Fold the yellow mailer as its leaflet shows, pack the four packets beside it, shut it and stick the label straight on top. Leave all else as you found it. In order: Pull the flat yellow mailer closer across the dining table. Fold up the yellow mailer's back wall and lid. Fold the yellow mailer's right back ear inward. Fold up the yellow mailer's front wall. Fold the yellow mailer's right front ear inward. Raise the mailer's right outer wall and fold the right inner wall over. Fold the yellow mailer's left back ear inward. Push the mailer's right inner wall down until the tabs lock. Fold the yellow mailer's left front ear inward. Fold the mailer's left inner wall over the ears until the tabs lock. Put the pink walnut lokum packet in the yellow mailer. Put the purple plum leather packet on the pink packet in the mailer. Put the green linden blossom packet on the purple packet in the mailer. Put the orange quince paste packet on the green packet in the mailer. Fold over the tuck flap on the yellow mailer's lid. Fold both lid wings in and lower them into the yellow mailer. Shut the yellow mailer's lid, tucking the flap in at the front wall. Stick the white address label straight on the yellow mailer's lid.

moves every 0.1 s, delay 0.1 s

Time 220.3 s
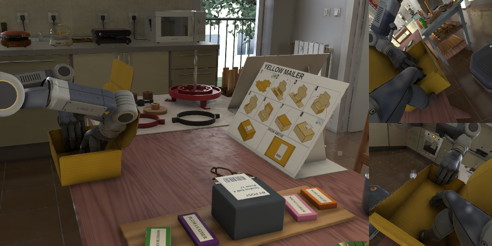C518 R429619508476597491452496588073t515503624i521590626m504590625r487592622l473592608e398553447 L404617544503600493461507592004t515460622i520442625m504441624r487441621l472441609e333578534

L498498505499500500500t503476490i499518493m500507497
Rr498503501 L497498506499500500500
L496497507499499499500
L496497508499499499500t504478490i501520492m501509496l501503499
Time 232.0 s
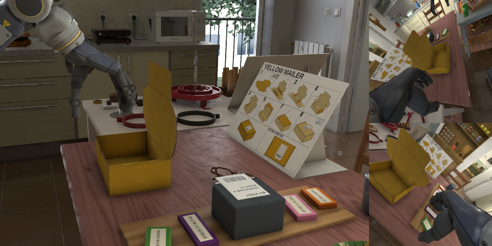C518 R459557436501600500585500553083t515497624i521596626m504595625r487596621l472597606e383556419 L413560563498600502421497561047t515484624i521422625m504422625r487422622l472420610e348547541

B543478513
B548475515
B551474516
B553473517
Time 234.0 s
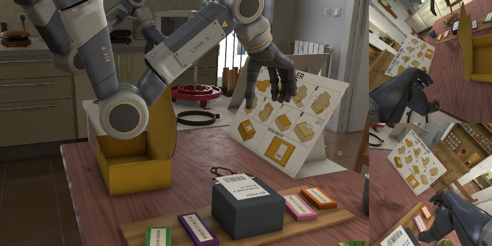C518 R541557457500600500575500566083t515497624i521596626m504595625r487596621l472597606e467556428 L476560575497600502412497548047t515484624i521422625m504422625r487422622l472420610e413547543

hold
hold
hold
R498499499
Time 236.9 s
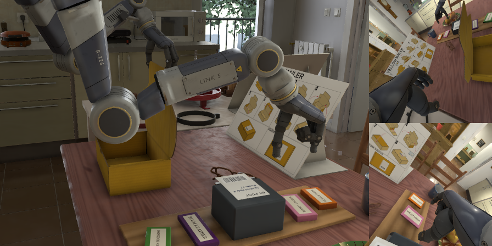C518 R560585444500600500596500527052t515499624i515590625m506543574r490540567l479539560e463558426 L477560575497600502412496548047t515484624i521422625m504422625r487422622l472420610e413547543

R510529492500508499500t500506500
R507534494500506499500t500508501i500494501m500500499r500500499l500500499
R504539497500503500500t500502500i500499500m500501500l500499500
R501528498t500501500
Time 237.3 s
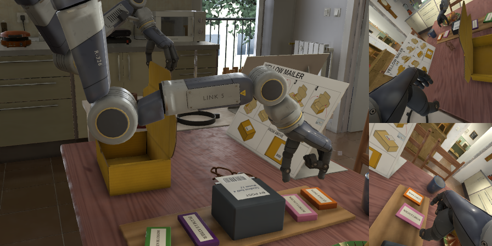C518 R564601442499600500598500519043t515506625i515585626m506543574r490540566l478539559e462558426 L477560575497600502412496548047t515484624i521422625m504422625r487422622l472420610e413547543

R499510499
Rl501500500
Rm500499500
hold
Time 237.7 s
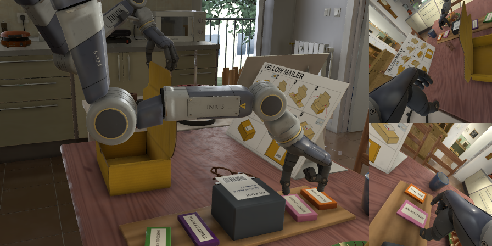C518 R564603442500600500598500519045t515506624i515587625m506544574r490540566l479539560e461558425 L477560575497600502412496548047t515484624i521422625m504422625r487422622l472420610e413547543

hold
R500513500
R501526501
R500528501
R500523500500500499500
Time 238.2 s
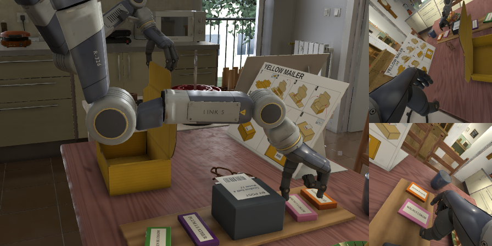C518 R564611442499600500598500519045t515506624i515587625m506543574r490540566l479539560e462558425 L477560575497600502412496548047t515484624i521422625m504422625r487422622l472420610e413547543

R500516500
R499509500
R499503499
R499501499
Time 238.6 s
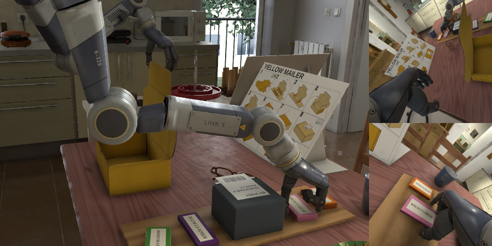C518 R564617442500600500598500519045t515506624i515587625m506543574r490540566l479539560e462558425 L477560575497600502412496548047t515484624i521422625m504422625r487422622l472420610e413547543

hold
Rt500504500i500495500
Rt500505500i500494500
hold
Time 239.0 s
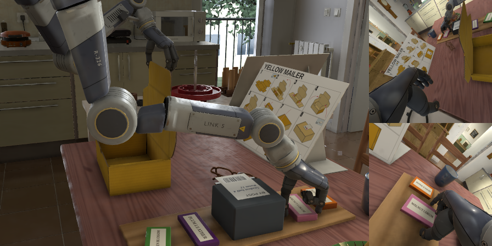C518 R564617442500600500598500519042t515507624i515585625m506543574r490540566l479539560e462558425 L477560575497600502412496548047t515484624i521422625m504422625r487422622l472420610e413547543

Rt500504500i500495500
Rt500504500i500495500
Rt500504500i500495500
Rt500504500i500495500
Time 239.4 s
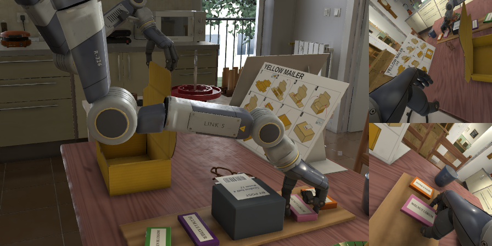C518 R564617442500600500598500519034t515512624i515579625m506543574r490540566l479539560e462558425 L477560575497600502412496548047t515484624i521422625m504422625r487422622l472420610e413547543

Rt500504500i500495500
Rt500499500i500499500
Rt501504500i501496500m500500499l500500499
Rt500509499i501492499m500500497r500500497l500500498
Rt500512498i501489498l501500497
R499498500m500500497r500500497
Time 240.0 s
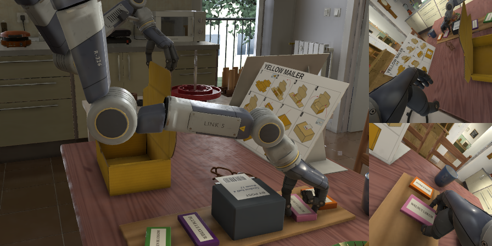C518 R564617442500600500598500519030t515515624i515576625m506543572r490540564l479539558e462558425 L477560575497600502412496548047t515484624i521422625m504422625r487422622l472420610e413547543

R499494500t501512498i501488498m500500497r500500497l501501497
R499489499m500500497r500500497
R499481499t501512499m500500497l500500498
R499473500m500500497r500500497l500500498
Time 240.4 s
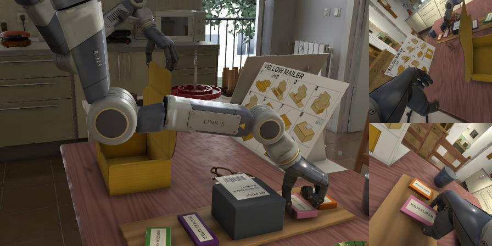C518 R564614442500600500598500519029t515515624i515575625m506543569r490540561l480540555e461558425 L477560575497600502412496548047t515484624i521422625m504422625r487422622l472420610e413547543

R499468500
R500469500m500500497r500501497l500501498
R500480500
hold
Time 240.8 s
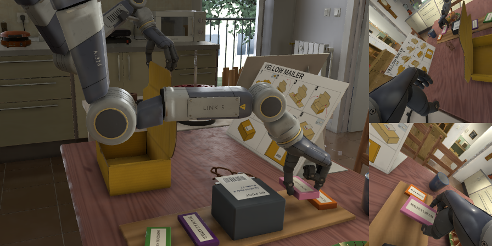C518 R564601442501600500598499519029t515515624i515575625m506543566r491541558l479540553e462558426 L477560575497600502412496548047t515484624i521422625m504422625r487422622l472420610e413547543

Rm500501498r499501499l500501499
hold
hold
Rm500501499r500501499l500501499
Re501499507
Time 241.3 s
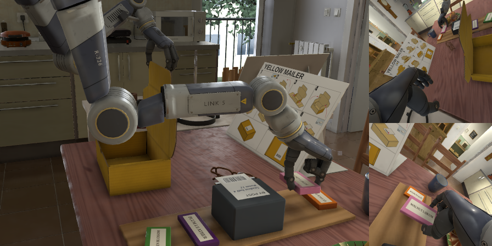C518 R564601442500600500598500519030t515515624i515575625m506544563r490542557l478541552e462558426 L477560575497600502412496548047t515484624i521422625m504422625r487422622l472420610e413547543

hold
R498490500e501498509
R497471499
R493460500
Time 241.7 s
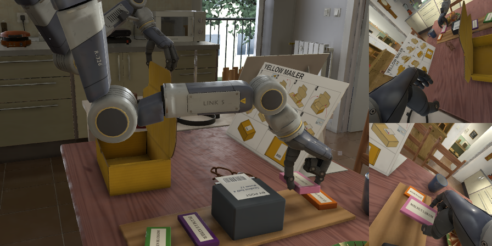C518 R564598442500600500598500519030t515515624i515575625m506545563r490542556l478542551e462557429 L477560575497600502412496548047t515484624i521422625m504422625r487422622l472420610e413547543

R486462500
R478469500
R468478501500499500500
R460487501
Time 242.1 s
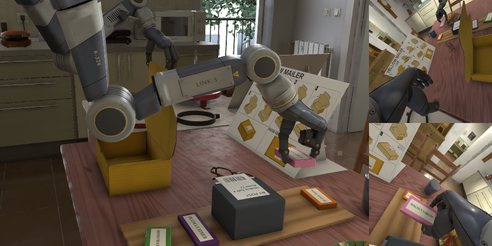C518 R557582443501600500598499519030t515515624i515575625m506545563r490542556l478542551e457559427 L477560575497600502412496548047t515484624i521422625m504422625r487422622l472420610e413547543

R456494500500499501500
R453498500
R450500501500499501500
R448500500500498500500
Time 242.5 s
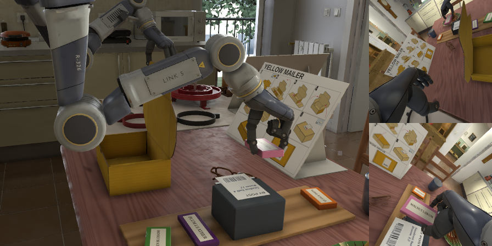C518 R537580443501600500598500520030t515515624i515575625m506545563r490542556l478542551e440561418 L477560575497600502412496548047t515484624i521422625m504422625r487422622l472420610e413547543

R446500499
R445500500501499501500
R445500500500499501500
R445500500500498501500
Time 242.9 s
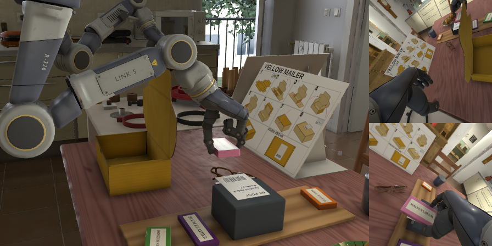C518 R513580443501600500598499522030t515515624i515575625m506545563r490542556l478542551e420555401 L477560575497600502412496548047t515484624i521422625m504422625r487422622l472420610e413547543

R446500501
R447501503500499500500
R449501504500499500500
R452500505500498501500
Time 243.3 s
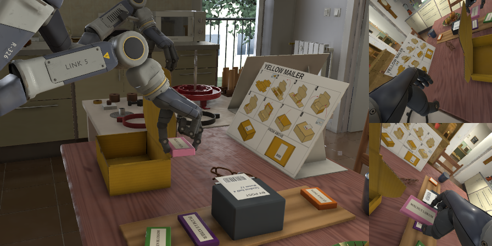C518 R490580444501600500597499524030t515515624i515575625m506545563r490542556l478542551e404541385 L477560575497600502412496548047t515484624i521422625m504422625r487422622l472420610e413547543

R454500507
R456500509500499500500
R458500511500499500500
R465500515
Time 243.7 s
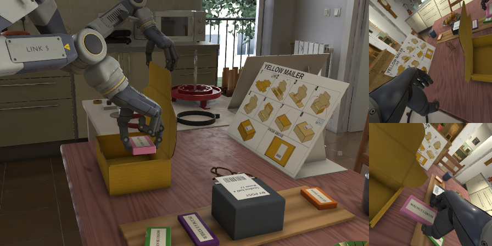C518 R470580448501600500597500526030t515515624i515575625m506545563r490542556l478542551e395528378 L477560575497600502412496548047t515484624i521422625m504422625r487422622l472420610e413547543

R477500521501498500500
R486501528
R490500535500499501500
R493500539500499501500e505528536
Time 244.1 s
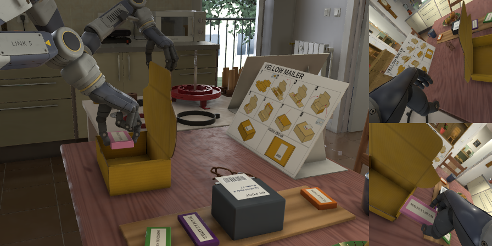C518 R460580459501600500596499528030t515515624i515575625m506545563r490542556l478542551e395534385 L477560575497600502412496548047t515484624i521422625m504422625r487422622l472420610e413547543

R496500542500498500500e508528539
R498500545e514529541
R503502546
R506506544501498501500
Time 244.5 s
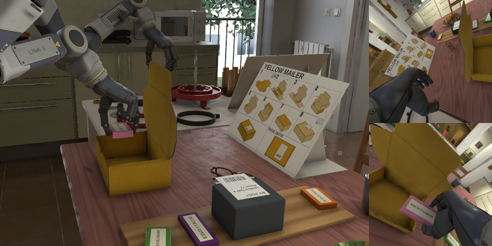C518 R459581479501600499596500529030t515515624i515575625m506545563r490542556l478542551e401546403 L477560575497600502412496548047t515484624i521422625m504422625r487422622l472420610e413547543

R506511538
R505518531501499500500
R503526523
R501533516
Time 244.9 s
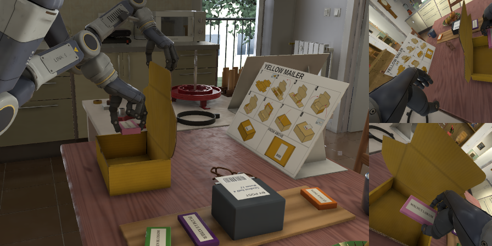C518 R462587494501600499595500531030t515515624i515575625m506545563r490542556l478542551e409552415 L477560575497600502412496548047t515484624i521422625m504422625r487422622l472420610e413547543

R500540510
R500546505t502512498r500501500
R500550501
R499544499
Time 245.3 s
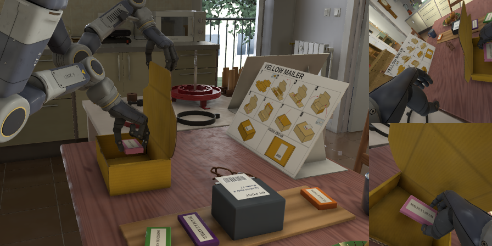C518 R463606499500600499595500531030t515515624i515575625m506545563r490543556l478542551e413554415 L477560575497600502412497548047t515484624i521422625m504422625r487422622l472420610e413547543

R499529498
R499515499
R500508499
R500504499
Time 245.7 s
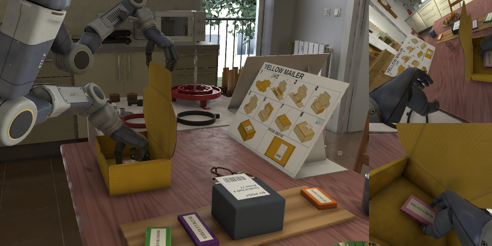C518 R463618499500600500595500531030t516515624i515575625m506545563r490543556l478542551e415555415 L477560575497600502412496548047t515484624i521422625m504422625r487422622l472420610e413547543

hold
Rt500507499i501493499
Rt500501500i500499500
Rt500499500i500501500
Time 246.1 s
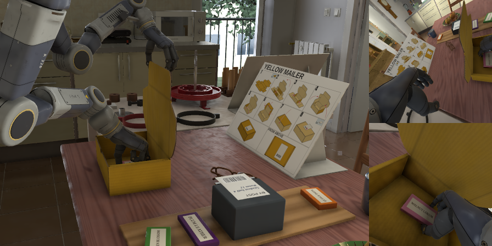C518 R463619499500600500595500531030t516515624i515575625m506545563r490543556l478542551e415555415 L477560575497600502412497548047t515484624i521422625m504422625r487422622l472420610e413547543

Rt500498500i500503500
Rt500497500i500504500
Rt500496500i500505500m500499502r500499502l500499501
Rt500497500m500499506r500497503l500498504
Rt499499500i500503500r500499503l501497504
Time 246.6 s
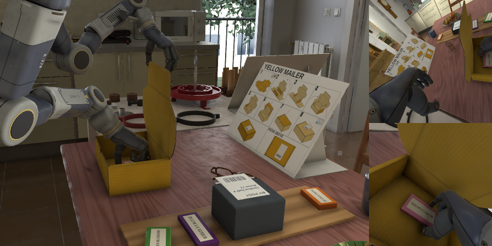C518 R463619499500600500595500531037t516511624i515581625m506544564r490542557l478541551e415555415 L477560575497600502412496548047t515484624i521422625m504422625r487422622l472420610e413547543

Rm500500506r500499506l501499505
Rm500500506r500499505
Rr500499504l500500503
Rm500500504r500499503l500499502
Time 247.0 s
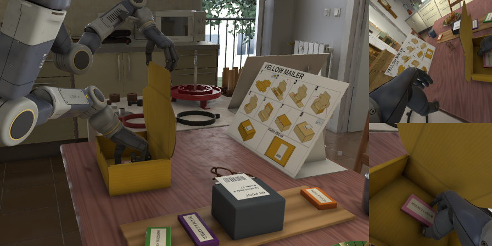C518 R463619499500600500595500531038t515511624i515583625m506544572r490540563l479540557e415555415 L477560575497600502412497548047t515484624i521422625m504422625r487422622l472420610e413547543

Rl500500502
Rr500500502
Rl500500501
R500491499
R500472498
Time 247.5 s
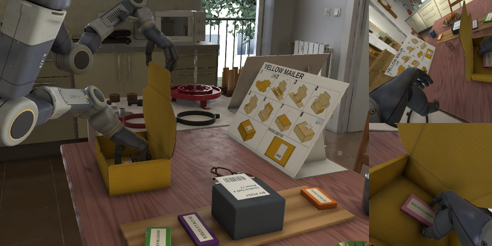C518 R463618499500600500595500531038t515511624i515583625m506544574r490540566l478539559e414555415 L477560575497600502412496548047t515484624i521422625m504422625r487422622l472420610e413547543

R499459496
R500457491
R501462485
R501470481500499500500
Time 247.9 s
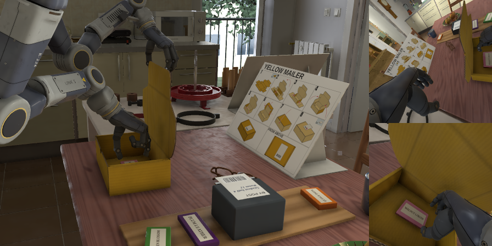C518 R463602496500600500595500531038t515511624i515583625m506544574r490540566l478539559e410553412 L477560575497600502412497548047t515484624i521422625m504422625r487422622l472420610e413547543

R501477475
R502483466
R503489459
R504494454
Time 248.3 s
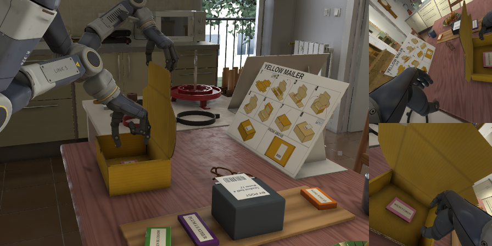C518 R464592484500600500595500532038t515511624i515583625m506544574r490540566l478539559e403547402 L477560575497600502412497548047t515484624i521422625m504422625r487422622l472420610e413547543

R506498452t500499500i500501500
R510500452
R513500453
R514500455499499500500i500501500
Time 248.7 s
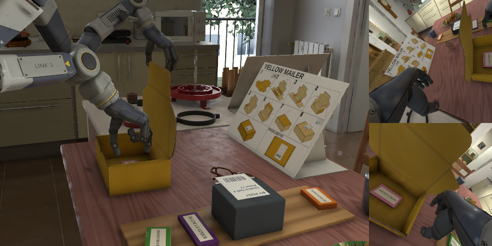C518 R467591464500600501595500532039t515510624i515583625m506544574r490540566l478539559e395536389 L477560575497600502412497548047t515484624i521422625m504422625r487422622l472420610e413547543

R517500458t500499500
R523500461
R529500463i500501500
R534500465
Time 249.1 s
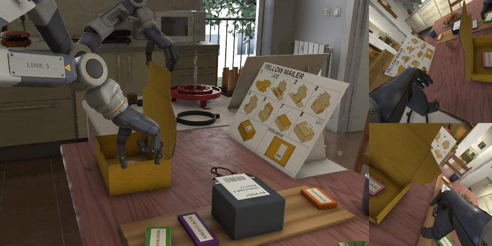C518 R476592446500600500594500533040t515509624i515584625m506544574r490540566l478539559e396532381 L477560575497600502412497548047t515484624i521422625m504422625r487422622l472420610e413547543

R538500468t500499500
R541500469
R539502472500500500500i500501500
R534506475
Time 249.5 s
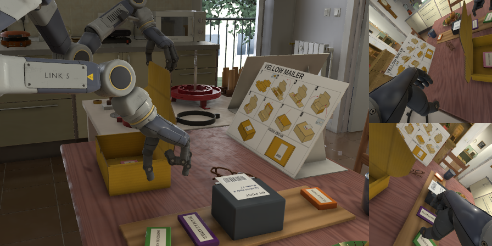C518 R493592432500600500594500534041t515509624i515585625m506544574r490540566l478539559e406537377 L477560575497600502412496548047t515484624i521422625m504422625r487422622l472420610e413547543

R526516480
R515529488e511507499
R507530494
R502516497
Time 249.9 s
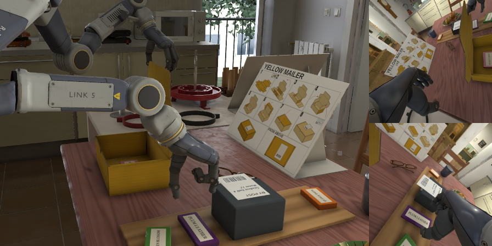C518 R503601425499600500594501534041t515508624i515585625m506544574r490540566l478539559e412541377 L477560575497600502412496548047t515484624i521422625m504422625r487422622l472420610e413547543

R499504499500500499500
R498500499
hold
R500505500
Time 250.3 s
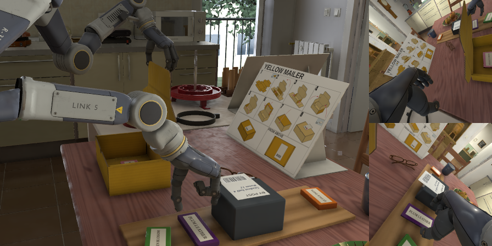C518 R503603425500600500594500534041t515508624i515585625m506544574r490540566l478539559e412541377 L477560575497600502412496548047t515484624i521422625m504422625r487422622l472420610e413547543

R500518500
R500527501
R499526501
R499520500
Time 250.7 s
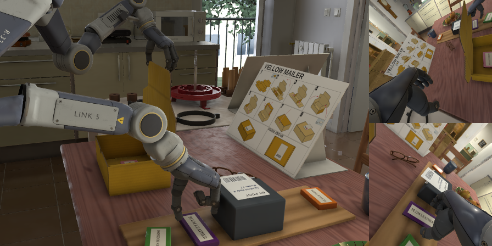C518 R504612425500600500594500534041t515508624i515586625m506544574r490540566l478539559e413543379 L477560575497600502412496548047t515484624i521422625m504422625r487422622l472420610e413547543

R499513500
R499507500
R499503499
hold
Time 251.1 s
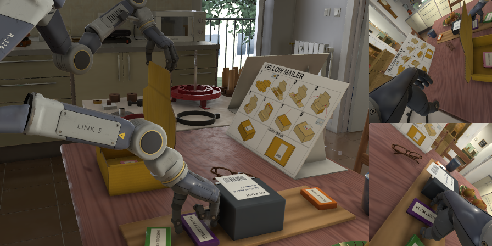C518 R503617425500600500594500534041t515508624i515586625m506544574r490540566l478539559e413544380 L477560575497600502412496548047t515484624i521422625m504422625r487422622l472420610e413547543

hold
Rt500505500i500494500
hold
Rt500505500
Rt500504500i500495500
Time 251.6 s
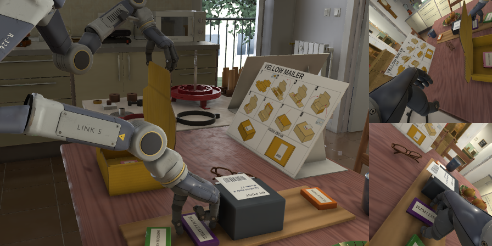C518 R504617425500600500594500534035t515512624i515580625m506544574r490540566l478539559e413544380 L477560575497600502412496548047t515484624i521422625m504422625r487422622l472420610e413547543

Rt500504500i500495500
Ri500495500
Rt500503500i500495500
Rt500504500i500495500
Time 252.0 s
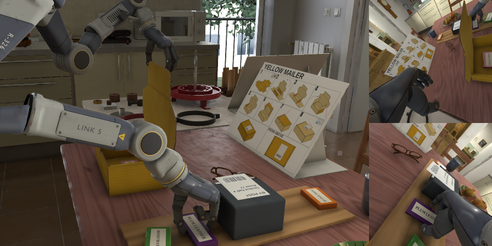C518 R504617425500600500594500534029t515516624i515576625m506544574r490540566l478539559e413544380 L477560575497600502412496548047t515484624i521422625m504422625r487422622l472420610e413547543

Rt500501500i500498500
Rt501506499i501495499m500500498r500500499l501500499
Rt501510498i501490498m500500497r500500497l501500497
Rt501511498i501489498m500500497
R500497500t500512499i501488498m500500497r500500497
R500492500m500500497r500500497l501501497
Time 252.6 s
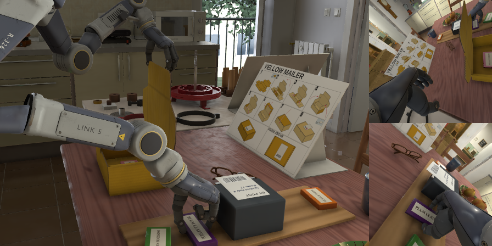C518 R504617425500600500594500534026t515518624i515574625m506544571r490540563l479539557e413544380 L477560575497600502412496548047t515484624i521422625m504422625r487422622l472420610e413547543

R499486499m500500497
R499479499t501512498m500500497r500500497
R499472500m500500497r500500497l500500498
R499468500
